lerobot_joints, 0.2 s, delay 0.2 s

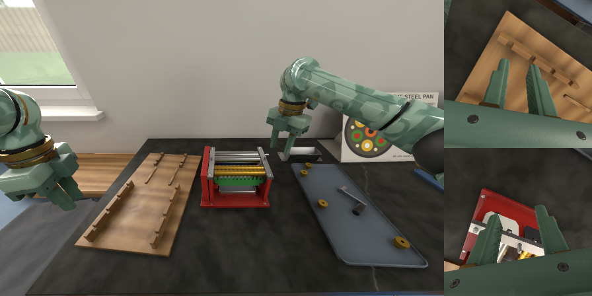R joints 106 31 -81 76 140 -130 -35, 572 -196 1077, 0 1 -100, -79 -61 -1, 40. L joints 128 74 -104 122 146 -121 15, 389 342 1060, 0 1 -100, 97 26 0, 22. Torso joints 296. Base. Head -1 34. Camera 171 -1 1350, 82 -1 -57, -1 -100 0
{"right_j1.pos": 106.0, "right_j2.pos": 30.9, "right_j3.pos": -80.7, "right_j4.pos": 75.8, "right_j5.pos": 140.2, "right_j6.pos": -130.3, "right_j7.pos": -34.8, "right_grip.pos": 36, "left_j1.pos": 128.0, "left_j2.pos": 74.0, "left_j3.pos": -104.1, "left_j4.pos": 122.3, "left_j5.pos": 145.5, "left_j6.pos": -121.2, "left_j7.pos": 14.9, "left_grip.pos": 20, "t1.pos": 296.2, "forward.pos": 0.0, "left.pos": 0.0, "turn_left.pos": 0.0, "pan.pos": -0.6, "tilt.pos": 34.4}

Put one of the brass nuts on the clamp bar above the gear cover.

{"right_j1.pos": 99.4, "right_j2.pos": 39.3, "right_j3.pos": -80.5, "right_j4.pos": 74.3, "right_j5.pos": 130.6, "right_j6.pos": -123.5, "right_j7.pos": -32.4, "right_grip.pos": 36, "left_j1.pos": 128.0, "left_j2.pos": 74.0, "left_j3.pos": -104.1, "left_j4.pos": 122.3, "left_j5.pos": 145.5, "left_j6.pos": -121.3, "left_j7.pos": 15.0, "left_grip.pos": 20, "t1.pos": 296.2, "forward.pos": 0.0, "left.pos": 0.0, "turn_left.pos": 0.0, "pan.pos": -0.6, "tilt.pos": 34.4}
